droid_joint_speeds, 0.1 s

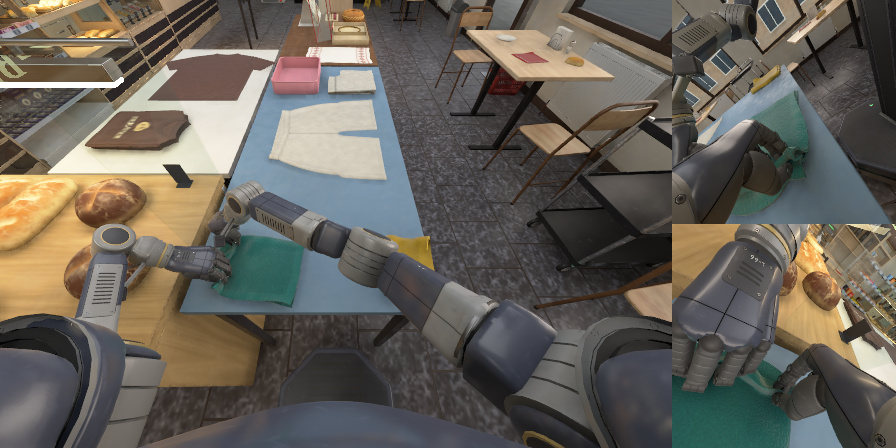R joints -38 64 -45 28 54 -51 -23, 462 319 26, 0 0 -100, 25 97 0, 0, tips 16 32 125, 22 47 125, 6 48 126, -12 47 121, -27 49 109. L joints 91 42 -74 84 88 -104 -93, 342 326 18, 0 -19 -98, -7 98 -19, 5, tips 15 -41 121, 21 -61 126, 5 -60 125, -13 -57 122, -27 -57 109. Torso joints 603. Base. Head 0 54. Camera 105 3 614, 58 0 -81, 0 -100 0

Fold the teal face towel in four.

[0.17, -0.09, 0.02, 0.32, 0.02, -0.11, -0.05, 1.00, 0.000, 0.000, 0.000, 0.000, 0.000, 0.000, 0.000, 0.000, 0.000, 0.000, 0.000, 0.000, 0.000, 0.000, 0.000, 0.02, 0.03, -0.01, 0.34, -0.09, -0.01, 0.28, 1.00, 0.000, 0.000, 0.000, 0.000, 0.000, 0.000, 0.000, 0.000, 0.000, 0.000, 0.000, 0.000, 0.000, 0.000, 0.000, 0.000, 0.000, 0.000, 0.00, 0.00, 0.00]
